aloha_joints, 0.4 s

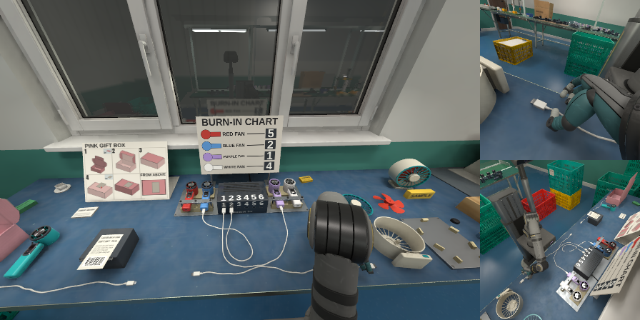R joints 2 24 -26 112 145 -73 3, 293 -277 35, 0 -57 -82, -100 1 0, 16, tips 14 20 90, 14 59 91, 6 36 62. Torso joints 364. Base. Camera 29 155 618, 85 -4 -53, -4 -100 0
[0.039, 0.421, -0.454, 1.961, 2.535, -1.277, 0.048, 0.20, 0.014, 0.020, 0.090, 0.014, 0.059, 0.091, 0.006, 0.036, 0.062, 0.364, 0.000, 0.000, 0.000]

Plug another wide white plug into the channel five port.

[0.127, 0.551, -0.460, 1.895, 2.543, -1.181, 0.022, 0.20, 0.014, 0.019, 0.090, 0.014, 0.060, 0.091, 0.006, 0.037, 0.062, 0.364, 0.000, 0.000, 0.000]
